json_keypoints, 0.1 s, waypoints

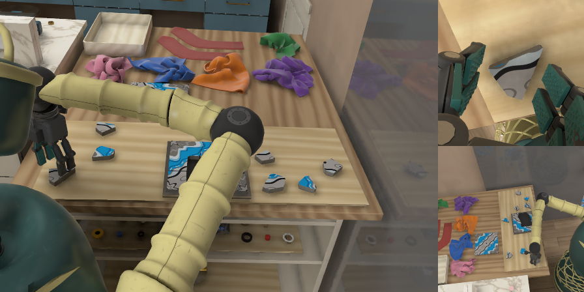R 360 357 878, 0 -1 -100, 15 -99 1, 65. Base. Camera -63 -492 1615, 64 47 -60, 63 -77 6
{"arm": {"points": [360.6, 358.3, 997.8, 353.9, 399.1, 877.5, 366.8, 315.4, 878.2]}, "base": [0.0, 0.0, 0.000]}

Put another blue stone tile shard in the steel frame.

{"arm": {"points": [362.2, 356.4, 998.9, 355.3, 397.6, 878.7, 368.1, 313.9, 879.1]}, "base": [-0.1, 0.0, 0.000]}
